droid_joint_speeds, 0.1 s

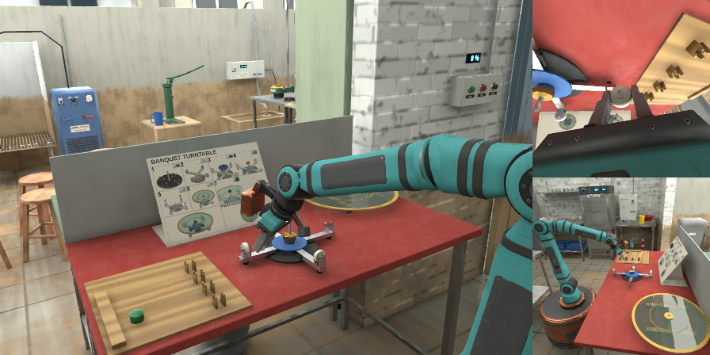R joints -22 -13 122 13 44 -25, 556 239 106, 38 33 -87, -64 77 1, 35. Camera -443 540 626, 91 -29 -30, -31 -95 -3

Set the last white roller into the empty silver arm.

[0.13, 0.06, -0.06, -0.79, -0.03, 1.51, 0.80]
